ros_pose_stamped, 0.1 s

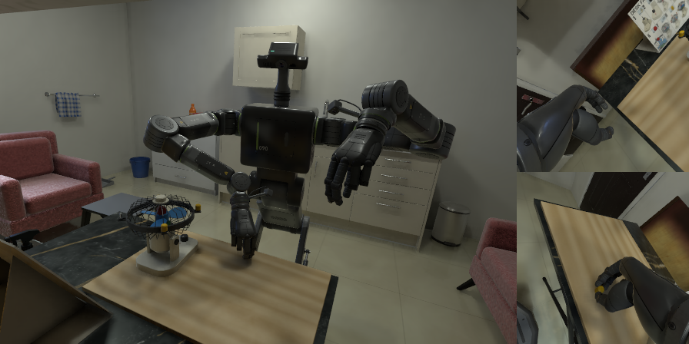R 371 9 781, 0 0 -100, 84 54 0, 8, tips 15 35 124, 24 57 126, 6 59 125, -10 40 63, -21 39 57. L 539 259 1081, 0 -1 -100, -91 42 0, 36, tips 15 -21 125, 23 -72 125, 6 -72 126, -10 -40 66, -21 -39 59. Base. Camera 1086 239 1267, -92 -27 -28, -30 95 6
right_pose: {position: {x: 0.3714, y: 0.0087, z: 0.7814}, orientation: {x: -0.481, y: -0.877, z: 0.002, w: 0.000}}
right_gripper: {position: 0.0075}
right_thumb: {thumb_x: 0.0148, thumb_y: 0.0355, thumb_z: 0.1235}
right_index: {index_x: 0.0243, index_y: 0.0573, index_z: 0.1260}
right_middle: {middle_x: 0.0061, middle_y: 0.0586, middle_z: 0.1251}
right_ring: {ring_x: -0.0097, ring_y: 0.0398, ring_z: 0.0627}
right_little: {little_x: -0.0206, little_y: 0.0390, little_z: 0.0565}
left_pose: {position: {x: 0.5389, y: 0.2594, z: 1.0815}, orientation: {x: 0.539, y: -0.842, z: 0.002, w: 0.003}}
left_gripper: {position: 0.0360}
left_thumb: {thumb_x: 0.0147, thumb_y: -0.0213, thumb_z: 0.1246}
left_index: {index_x: 0.0233, index_y: -0.0723, index_z: 0.1253}
left_middle: {middle_x: 0.0065, middle_y: -0.0724, middle_z: 0.1256}
left_ring: {ring_x: -0.0098, ring_y: -0.0405, ring_z: 0.0658}
left_little: {little_x: -0.0210, little_y: -0.0395, little_z: 0.0591}
base: {forward: 0.0000, left: 0.0000, turn_left: 0.000}

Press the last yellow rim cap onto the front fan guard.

right_pose: {position: {x: 0.3716, y: 0.0083, z: 0.7944}, orientation: {x: -0.481, y: -0.877, z: 0.002, w: 0.000}}
right_gripper: {position: 0.0000}
right_thumb: {thumb_x: 0.0165, thumb_y: 0.0440, thumb_z: 0.1209}
right_index: {index_x: 0.0231, index_y: 0.0505, index_z: 0.1238}
right_middle: {middle_x: 0.0061, middle_y: 0.0546, middle_z: 0.1231}
right_ring: {ring_x: -0.0098, ring_y: 0.0398, ring_z: 0.0604}
right_little: {little_x: -0.0202, little_y: 0.0397, little_z: 0.0551}
left_gripper: {position: 0.0359}
left_thumb: {thumb_x: 0.0148, thumb_y: -0.0212, thumb_z: 0.1247}
left_index: {index_x: 0.0233, index_y: -0.0722, index_z: 0.1253}
left_ring: {ring_x: -0.0098, ring_y: -0.0405, ring_z: 0.0655}
left_little: {little_x: -0.0207, little_y: -0.0394, little_z: 0.0591}
base: {forward: 0.0000, left: -0.0001, turn_left: 0.000}
